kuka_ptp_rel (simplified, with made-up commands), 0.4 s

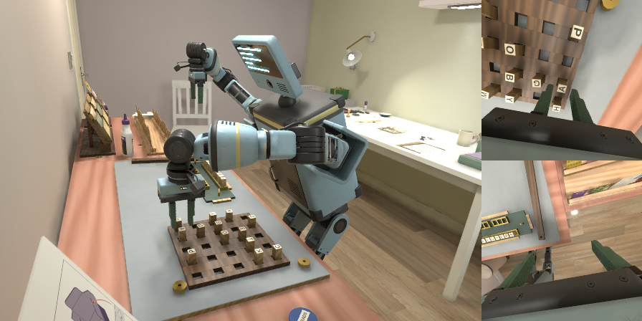R joints 168 62 -105 105 -55 116 -132, 365 -350 1257, 0 0 -100, 0 -100 0, 110. L joints 138 41 -118 68 -69 87 113, 601 358 1062, 0 0 -100, 100 0 0, 33. Torso joints 436. Base. Camera 761 1087 1509, -38 -86 -35, -92 39 4

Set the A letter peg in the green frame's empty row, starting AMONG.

R: PTP_REL {A1 0.12, A2 0.05, A3 0.06, A4 -0.02, A5 0.04, A6 0.11, A7 0.00}
L: PTP_REL {A1 -0.79, A2 0.24, A3 -2.38, A4 1.50, A5 0.37, A6 -3.36, A7 0.44}
